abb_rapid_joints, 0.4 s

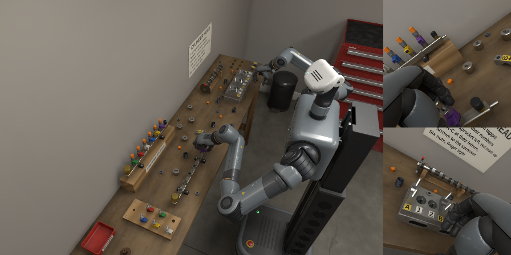R joints -46 55 58 118 -109 72 -169, 342 -522 160, 1 1 -100, 92 -40 0, 36, tips 17 21 123, 26 73 125, 6 73 124, -13 40 66. L joints 42 47 -64 128 16 -85 81, 506 36 79, 10 -5 -99, -99 3 -10, 32, tips 17 -19 124, 25 -68 125, 6 -68 125, -14 -43 56. Torso joints 665. Base. Camera 211 963 1194, 26 -66 -71, -93 -36 0
T_ROB_R: MoveAbsJ [-46.5,54.9,57.7,118.5,-109.2,71.5,-169.2], vmax, fine, tool0;
T_ROB_R: g_MoveTo 36.2;
T_ROB_R: Set_thumb [16.6,20.5,123.4];
T_ROB_R: Set_index [25.9,73.1,124.7];
T_ROB_R: Set_middle [5.6,73.4,124.4];
T_ROB_R: Set_ring [-13.1,40.2,66.5];
T_ROB_L: MoveAbsJ [41.5,46.8,-63.8,128.4,15.7,-84.9,81.3], vmax, fine, tool0;
T_ROB_L: g_MoveTo 31.8;
T_ROB_L: Set_thumb [17.0,-19.5,123.8];
T_ROB_L: Set_index [25.4,-67.8,124.9];
T_ROB_L: Set_middle [5.6,-67.7,124.6];
T_ROB_L: Set_ring [-13.6,-43.2,56.5];
Set_torso [665.2];
Set_base [0.0,0.0,0.0];

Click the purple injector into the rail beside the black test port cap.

T_ROB_R: MoveAbsJ [-46.4,55.0,57.6,118.3,-109.2,71.5,-169.2], vmax, fine, tool0;
T_ROB_R: Set_thumb [16.5,20.0,123.5];
T_ROB_R: Set_index [25.7,72.5,124.7];
T_ROB_R: Set_middle [5.6,74.0,124.4];
T_ROB_R: Set_ring [-13.2,40.1,66.6];
T_ROB_L: MoveAbsJ [48.5,44.5,-56.2,124.5,32.4,-90.8,74.3], vmax, fine, tool0;
T_ROB_L: g_MoveTo 39.8;
T_ROB_L: Set_thumb [17.0,-18.1,123.8];
T_ROB_L: Set_index [26.3,-74.9,124.9];
T_ROB_L: Set_middle [5.6,-74.7,124.6];
T_ROB_L: Set_ring [-13.3,-39.9,65.4];
